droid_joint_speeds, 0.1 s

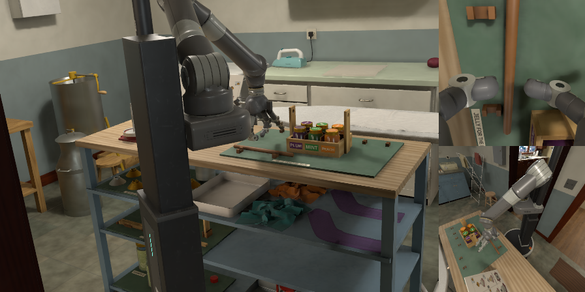R joints -88 54 -51 117 52 51 -49, 393 340 68, 1 1 -100, 87 49 2, 27, tips 0 -27 158, 30 125 157, 0 24 160, -30 124 157. Torso joints 881. Base. Camera -437 -1302 645, 35 88 -31, 92 -40 -8

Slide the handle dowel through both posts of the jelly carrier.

[0.08, -0.03, 0.01, 0.02, -0.02, 0.00, -0.07, 0.82, 0.000, 0.000, 0.000, 0.000, 0.000, 0.000, 0.000, 0.000, 0.000, 0.000, 0.000, 0.000, 0.000, 0.000, 0.000, 0.00]
